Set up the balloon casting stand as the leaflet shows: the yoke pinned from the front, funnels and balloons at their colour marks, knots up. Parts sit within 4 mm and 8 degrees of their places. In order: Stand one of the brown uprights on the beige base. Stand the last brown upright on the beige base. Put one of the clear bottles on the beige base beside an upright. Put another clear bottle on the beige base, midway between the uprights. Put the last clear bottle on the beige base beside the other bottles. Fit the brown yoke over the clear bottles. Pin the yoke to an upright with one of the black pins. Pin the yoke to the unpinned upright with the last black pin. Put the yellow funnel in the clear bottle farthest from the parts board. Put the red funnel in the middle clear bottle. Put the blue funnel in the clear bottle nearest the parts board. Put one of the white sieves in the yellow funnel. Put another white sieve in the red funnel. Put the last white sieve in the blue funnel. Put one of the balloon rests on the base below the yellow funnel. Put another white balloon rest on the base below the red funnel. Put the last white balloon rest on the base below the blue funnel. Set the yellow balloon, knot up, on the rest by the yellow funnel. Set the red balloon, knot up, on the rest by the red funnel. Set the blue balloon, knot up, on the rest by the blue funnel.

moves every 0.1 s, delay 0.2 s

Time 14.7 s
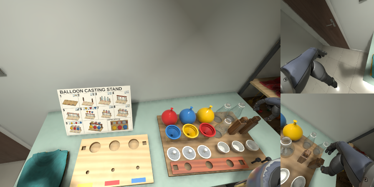C544 R661633348500600500493500600050t515515624i524579625m507580625r490540566l479539559e617591264 L326575240500600500587500451096t515512623i521394624m504394625r487393622l472396602e385556280

hold
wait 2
R500507498e501500499
R501515498
R501521498
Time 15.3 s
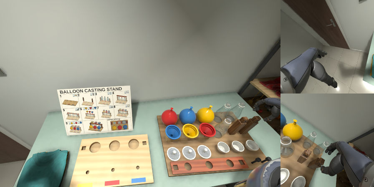C544 R661634348500600500493500600050t515515624i524579625m507580625r490540566l479539559e617592263 L326575240500600500587500451096t515512623i521394624m504394625r487393622l472396602e385556280

R500524499
R500526499
R500525499500499499500
R500520499
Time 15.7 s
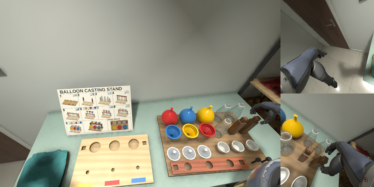C544 R661644347500600500493500600050t515515624i524579625m507580625r490540566l479539559e615595265 L326575241500600500587500451096t515512623i521394624m504394625r487393622l472396602e385556280

R500515499
R499508499
hold
hold
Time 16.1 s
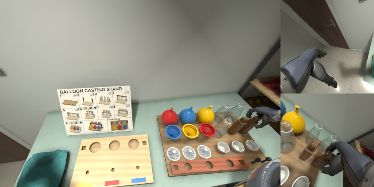C544 R661652347500600500492500600050t515515624i524579625m507580625r490540566l479539559e613597266 L326575240500600500587500451096t515512623i521394624m504394625r487393622l472396602e385556279

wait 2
Rt500505500i500495500m500495500
hold
Rt500505500i500495500m500495500
Rt500504500i500495500m500495500
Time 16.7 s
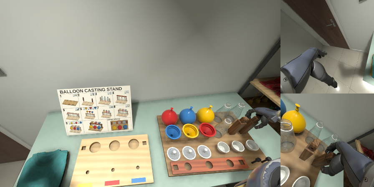C544 R661653347500600500492500600045t515517624i524577625m507577625r490540566l479539559e613597266 L326575240500600500587500451096t515512623i521394624m504394625r487393622l472396602e385556280

Rt500503500i500496500m500495500
Rt500503500i500496500m500495500
Rt500504500i500496500m500495500
Rt500504500i500496500m500495500
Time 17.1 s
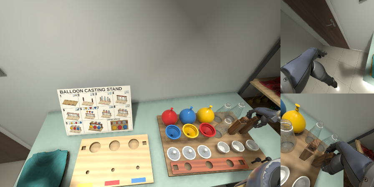C544 R661653347500600500492500600034t515521624i524571625m506570625r490540566l479539559e613597266 L326575240500600500587500451096t515512623i521394624m504394625r487393622l472396602e385556280

Rt500501500i500496500m500498500
Rt500505499i500498500m500497499
Rt501519495i499493498m499492497r500500498l500500498
Rt503531490i498487496m499486494r500500497
R500494499t503533488i498484495m499484493l501500497
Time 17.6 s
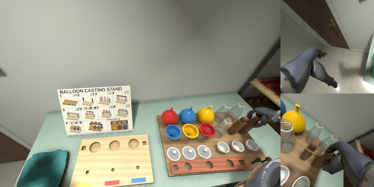C544 R661652348500600500492500600029t515523624i524567626m507567625r490540566l479539559e613597266 L326575240500600500587500451096t515512623i521394624m504394625r487393622l472396602e385556280

R500484499t503533488i498483495m499483493r500500497
R501472500r500500497l501501497
R501462500r500500497e509485496
R501454502i498483494r500500497l500500498
